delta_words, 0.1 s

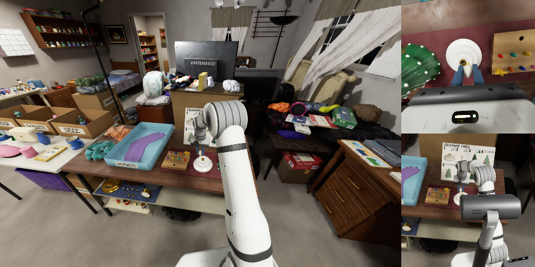R -2 595 637, 0 100 -1, -98 1 18, 21. Camera 715, 0 57 82, 100 0 0

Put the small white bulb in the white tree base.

R right 15 down 6 away 1 ccw 8 close 3
